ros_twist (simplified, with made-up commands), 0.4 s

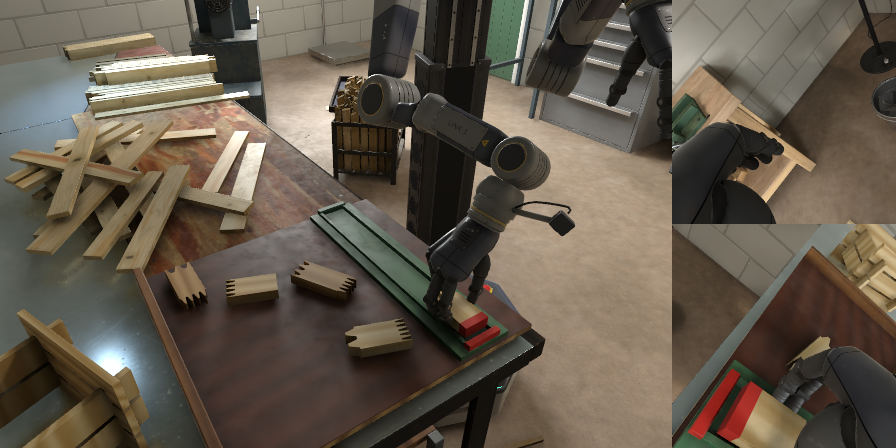R 551 -246 51, 0 1 -100, 36 -93 -1, 41, tips 15 17 125, 24 73 125, 6 72 125, -10 42 56, -22 42 51. L 509 13 325, 0 0 -100, -100 0 0, 96, tips 15 12 123, 21 -106 124, 4 -106 125, -13 -107 122, -28 -104 102. Base. Camera 1075 -525 599, -82 14 -56, 19 98 -3

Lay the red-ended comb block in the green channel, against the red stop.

right_twist: {linear: {x: 0.011, y: 0.002, z: -0.014}, angular: {x: 0.00, y: 0.00, z: 0.00}}
right_gripper: {position: 0.026}
right_thumb: {thumb_x: 0.000, thumb_y: 0.000, thumb_z: 0.000}
right_index: {index_x: 0.000, index_y: 0.000, index_z: 0.000}
right_middle: {middle_x: 0.000, middle_y: 0.000, middle_z: 0.000}
right_ring: {ring_x: 0.000, ring_y: 0.000, ring_z: 0.000}
right_little: {little_x: 0.000, little_y: 0.000, little_z: 0.000}
left_twist: {linear: {x: 0.000, y: 0.000, z: 0.000}, angular: {x: 0.00, y: 0.00, z: 0.00}}
left_gripper: {position: 0.096}
left_thumb: {thumb_x: 0.000, thumb_y: 0.000, thumb_z: 0.000}
left_index: {index_x: 0.000, index_y: 0.000, index_z: 0.000}
left_middle: {middle_x: 0.000, middle_y: 0.000, middle_z: 0.000}
left_ring: {ring_x: 0.000, ring_y: 0.000, ring_z: 0.000}
left_little: {little_x: 0.000, little_y: 0.000, little_z: 0.000}
cmd_vel: {linear: {x: 0.000, y: 0.000}, angular: {z: 0.000}}
